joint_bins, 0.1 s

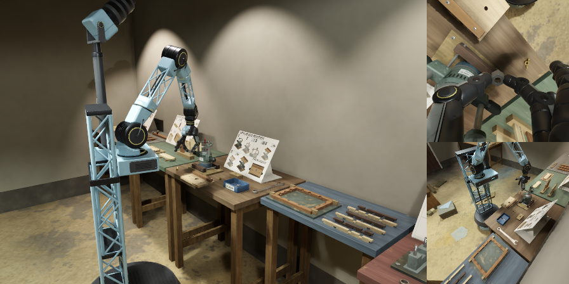R joints -16 32 27 116 -20 37 -88, 507 366 1011, -3 3 -100, -81 58 4, 17, tips 0 -21 176, 30 95 176, 0 18 178, -30 103 173. Torso joints 591. Base. Camera -163 -1633 1564, 38 89 -23, 92 -39 -1

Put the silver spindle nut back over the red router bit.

132 125 130 119 133 140 126 3 128 128 128 128 128 128 128 128 128 128 128 128 128 128 128 128
